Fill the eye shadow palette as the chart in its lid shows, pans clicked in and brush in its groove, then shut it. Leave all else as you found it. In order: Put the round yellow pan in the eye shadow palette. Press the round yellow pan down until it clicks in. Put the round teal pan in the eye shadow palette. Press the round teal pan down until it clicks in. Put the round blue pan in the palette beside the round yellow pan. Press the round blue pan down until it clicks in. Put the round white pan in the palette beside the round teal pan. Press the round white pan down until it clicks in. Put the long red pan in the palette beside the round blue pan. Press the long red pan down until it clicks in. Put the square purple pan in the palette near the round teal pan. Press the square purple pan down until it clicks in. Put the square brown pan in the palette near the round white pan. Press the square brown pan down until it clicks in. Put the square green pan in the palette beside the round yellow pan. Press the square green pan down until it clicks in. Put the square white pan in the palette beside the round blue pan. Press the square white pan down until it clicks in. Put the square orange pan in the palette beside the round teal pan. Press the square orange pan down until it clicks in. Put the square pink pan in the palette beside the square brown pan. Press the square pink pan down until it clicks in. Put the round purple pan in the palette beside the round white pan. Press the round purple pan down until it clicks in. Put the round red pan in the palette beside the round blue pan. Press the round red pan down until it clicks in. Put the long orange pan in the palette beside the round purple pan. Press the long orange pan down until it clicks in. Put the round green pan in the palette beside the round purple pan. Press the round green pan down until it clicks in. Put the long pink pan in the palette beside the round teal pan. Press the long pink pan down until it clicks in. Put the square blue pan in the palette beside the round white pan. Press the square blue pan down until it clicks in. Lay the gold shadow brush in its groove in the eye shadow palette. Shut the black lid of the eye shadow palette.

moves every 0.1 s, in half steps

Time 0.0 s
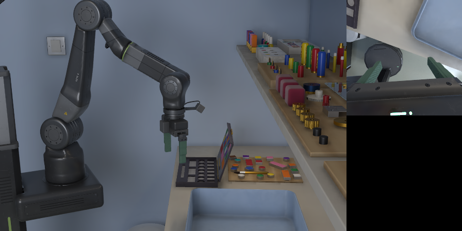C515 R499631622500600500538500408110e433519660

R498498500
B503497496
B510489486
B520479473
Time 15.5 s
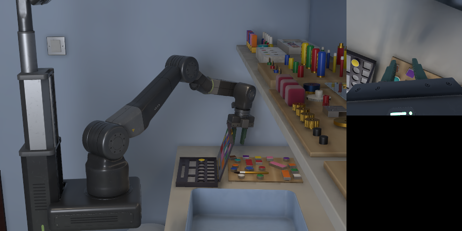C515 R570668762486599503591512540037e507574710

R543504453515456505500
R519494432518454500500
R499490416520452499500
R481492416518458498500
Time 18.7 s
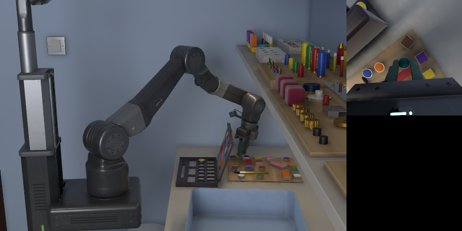C515 R571670742482597513562501578026e512563697

R504424561493510504500
R485430567492512502500
R457444565494512499500
R432458554495514497500
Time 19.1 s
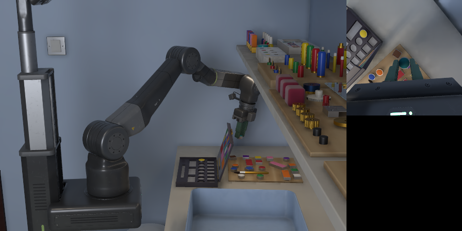C515 R568655756481598509568506573026e507563703

R418472527497516495500
R413482495499516494500
R416490464503514495500
R419496441503514495500
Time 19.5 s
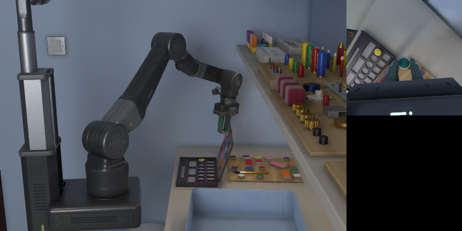C515 R550651757487599511577504564026e493549700

R426502427503514497500
R435510421503512497500
R446524416504512499500
R454536414504514501500
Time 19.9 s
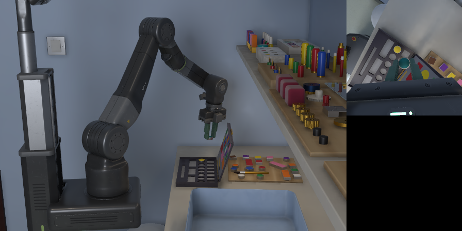C515 R535654740490598515583500556026e484536689

R462544412504514501500
R468550413502514502500
R473554418503512503500
R475554428503510503500
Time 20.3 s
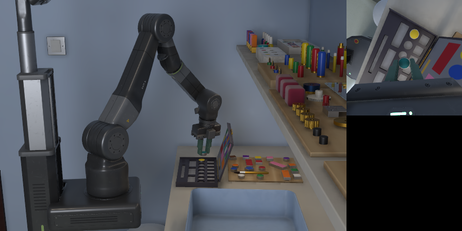C515 R528666721490598519588500547026e485533684

R485550450502508502500
R492542475
R496524491
hold
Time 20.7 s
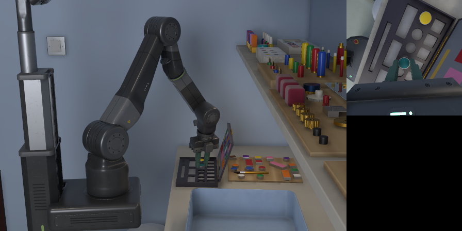C515 R526675715490597520590500543026e490536684

hold
hold
R500504500
R500512500
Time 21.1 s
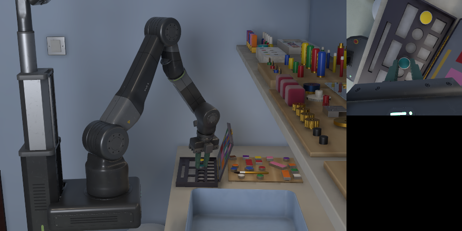C515 R526676715490597520590500543026e490536685

R500514498
R500510498
R500508498
R498508498
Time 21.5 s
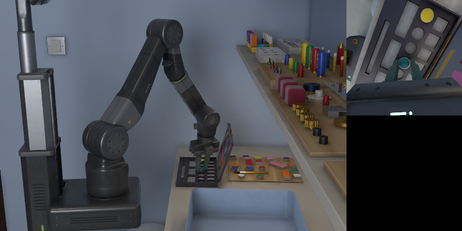C515 R526678715490597520590500543026e492538686

R498504498
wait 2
R500498498500500500510
R500498498500500500505
hold
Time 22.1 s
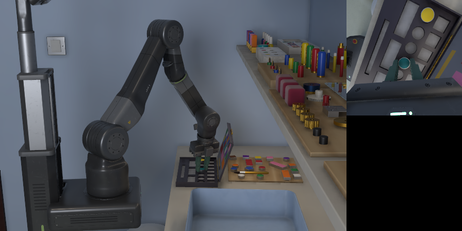C515 R526679715490597520590500543028e492538687

hold
hold
hold
R498492498
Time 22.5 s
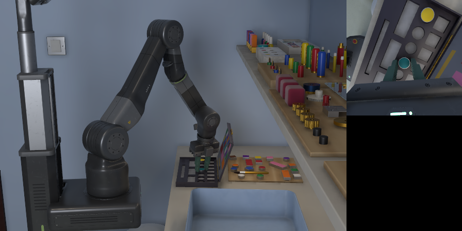C515 R526679715490597520590500543031e492538687

R498480498
R498480498493500497500
R500492498484500491500
R500500498476500487486
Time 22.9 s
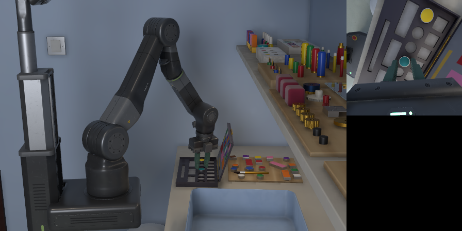C515 R526676715494599512590500543031e489537687

R498500498475500487500
R498500500479500490500
R500500498490500494500
R500502498
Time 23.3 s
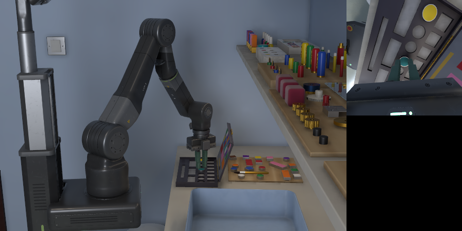C515 R526676715500600500590500543017e485538692

R500508498
R500514498
R500514498
R500516498
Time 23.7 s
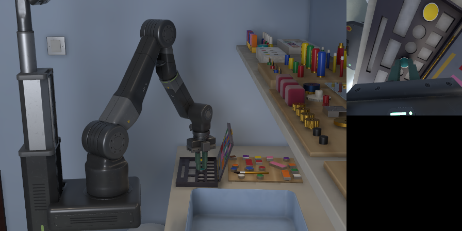C515 R526678715500600500590500543017e486539693

R500522498
R500524498
R500524498
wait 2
R500508498
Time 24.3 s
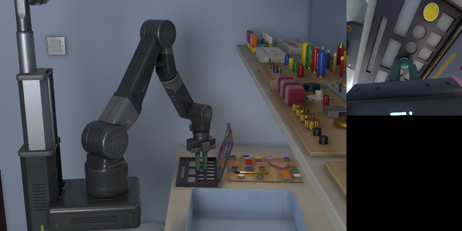C515 R526678715500600500590500543017e486539693

R498494498
R499474496
R499456486502500500517
R498456457509498502500
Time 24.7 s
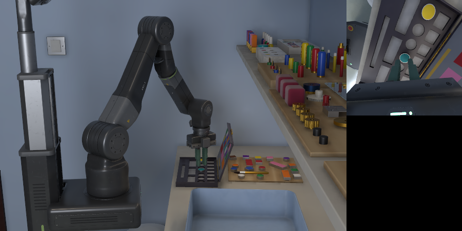C515 R526672713500600501590500544017e484535689

R500464428513498503500
R501472407517496504500
R502480399519496504500
R505488396519496504500
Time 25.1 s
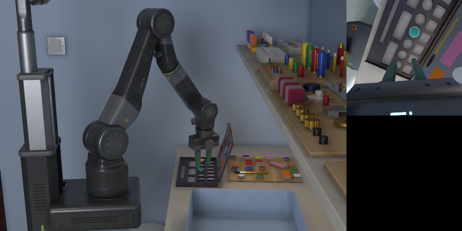C515 R527667692497599515589496546034e484528673

R509492397517496504500
R521494401518494506500
R534498408518492508500
R553500428517492511500
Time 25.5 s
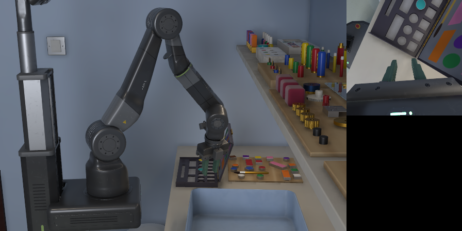C515 R533666671490595529587494549034e492527657

R570500455515490513500
R584500491514488515500
R593500520513486513500
R588498546511486512500
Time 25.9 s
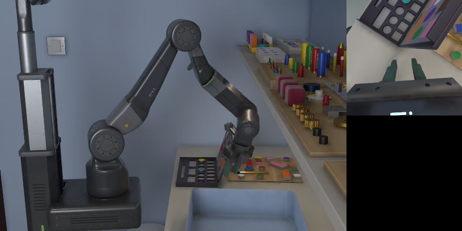C515 R552666671477590537583497556034e507537652

R578498564509488512500
R560498583508488508500
R542500595506488507500
R526498603505490505500
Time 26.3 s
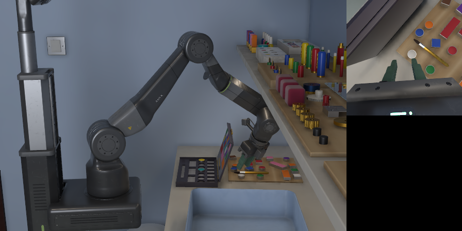C515 R565666690467586539577501564034e517547661

R512500606505492503500
R499504603502492502500
R488510593502494500500
R482522564502496500500
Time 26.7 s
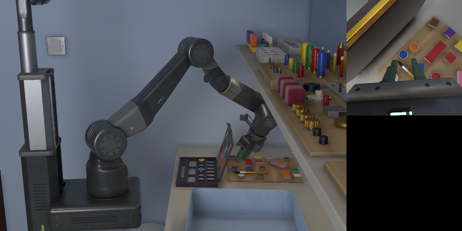C515 R564668712464585538573500568034e518553673

R481528533
R491520512
R497506503
hold
hold
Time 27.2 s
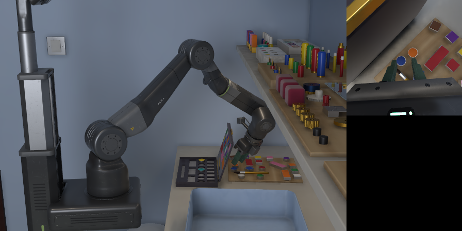C515 R562671715464585538573500569034e519555676

R491512496
R483526496
R483528498
R487522499
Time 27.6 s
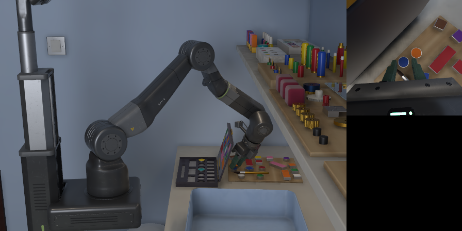C515 R560676715464585539573500569034e519557677

R491516498
R496508499
hold
hold
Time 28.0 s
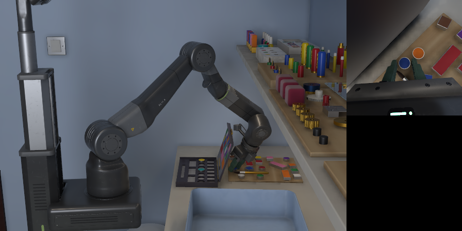C515 R559678715464585539573500568034e520558678

R500498498500500500466
hold
hold
hold
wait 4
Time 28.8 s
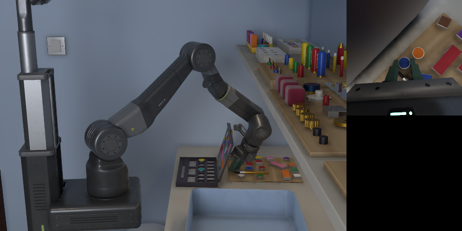C515 R559678715464585539573500568026e520558678

R506480490
R516462488500502500500
R529454510498504500500
R536454539494508501500
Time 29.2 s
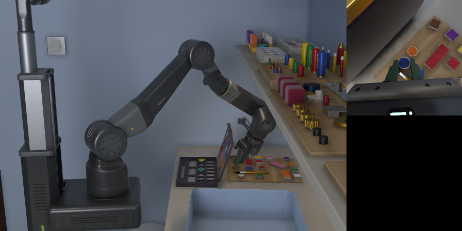C515 R564671716464585538574501567026e519556676

R536456566490510502500
R529458582490512500500
R520462590490514500500
R513462591490516500500
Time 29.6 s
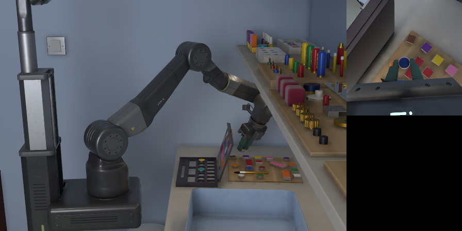C515 R570662734467588534581508559026e517558684

R505464593489518498500
R497464593491518498500
R486466591491518498500
R474468584493520495500
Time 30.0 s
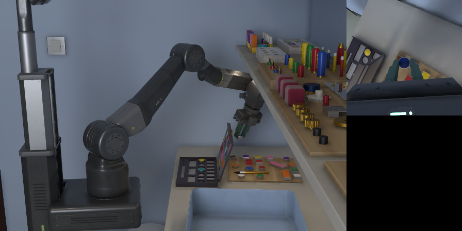C515 R569655755472591531588511546026e512561694

R453468564496520493500
R437470537498520492500
R420476510503522493500
R411482487506524492500
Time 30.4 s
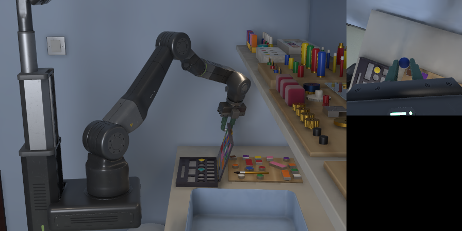C515 R554650762483592535595506531026e499550696

R408490468508524492500
R414500454509524494500
R427518443509524496500
R440536434510524498500
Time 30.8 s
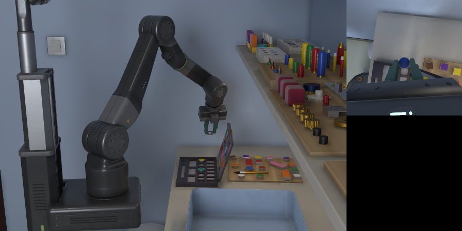C515 R536652751495590544599500512026e485535687

R453552431510522500500
R464560432510520500500
R471566437511520502500
R477568444509518502500
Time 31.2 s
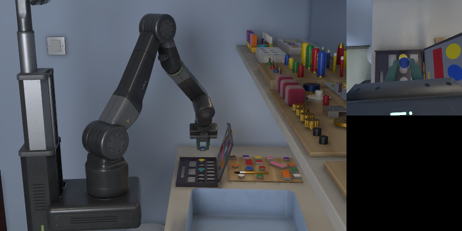C515 R529666737503586551600500496026e486533683

R485560462506512501500
R494546481
R496524493
hold
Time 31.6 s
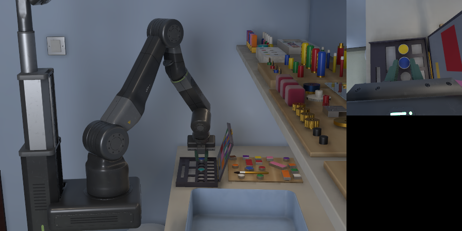C515 R528674734504585553600500492026e492537685

hold
R500506498
R500514500
R500514500
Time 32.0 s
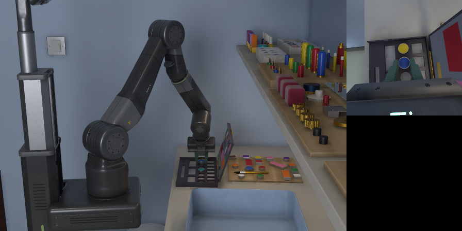C515 R528676734504585553600500492026e493539686

R498508498
R498506498
R498506498
R500504498
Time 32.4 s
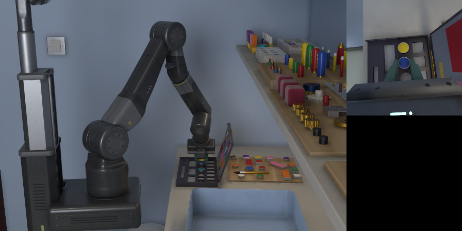C515 R528678734504585553600500492026e495540687

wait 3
R498498498500500500510
R498498498500500500505
hold
hold
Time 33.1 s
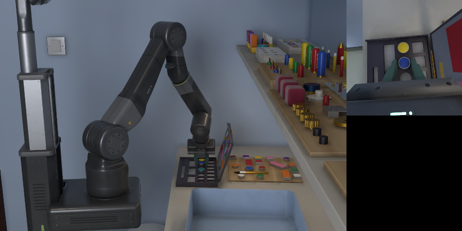C515 R528678734504585553600500492031e495540687

hold
hold
R500490498
R500478498
R497480497492500502500
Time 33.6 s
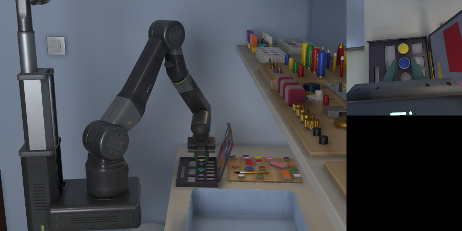C515 R528676734504585552600500492031e493539686

R497492497478500503500
R500498500467500501486
R500500500463500500500
R500502500464500502500
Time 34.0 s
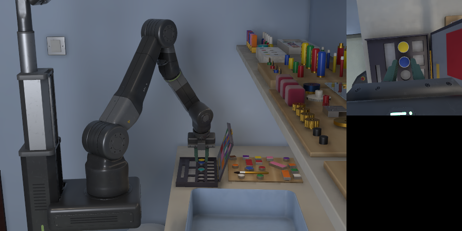C515 R527676734502595530600500493020e487538691

R500502498464502502500
R500502498463502500500
R500502498463500500500
R500500498472500502500
